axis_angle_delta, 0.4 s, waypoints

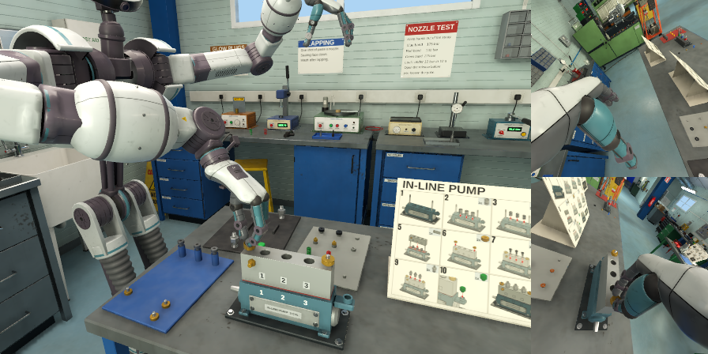R 597 -249 197, 0 -2 -100, 94 -35 0, 7, tips 22 45 153, 34 71 154, 10 74 156. L 636 371 633, -1 0 -100, -96 -27 1, 119, tips 21 14 152, 30 -130 154, 6 -130 154. Base. Camera 873 -817 540, -36 88 -32, 93 37 -3

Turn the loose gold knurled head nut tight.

right position: 0.1 -0.2 -0.2; rotation: 0.02 0.01 1.00 40.0; gripper: 0.8; thumb: 0.0 0.0 0.1; index: 0.0 0.0 0.0; middle: 0.0 0.2 0.1
left position: 0.1 0.0 -0.1; rotation: 0.58 0.81 0.09 0.1
base: 0.0 0.0 0.0
